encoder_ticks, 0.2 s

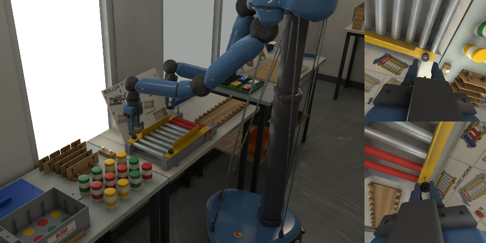R joints -14 7 102 0 -109 -70, 462 -120 129, 0 1 -100, 99 -10 0, 23. L joints -10 37 57 0 -94 162, 637 114 133, 0 0 -100, 47 88 0, 36. Torso joints 777. Base. Camera 454 1848 1081, -3 -88 -47, -100 2 2
1891,2127,3207,2052,811,1251,23,1931,2466,2695,2049,981,3891,36,777,0,0,2048

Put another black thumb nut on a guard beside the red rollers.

1891,2127,3207,2052,810,1251,0,1932,2471,2686,2049,985,3890,36,777,0,0,2048
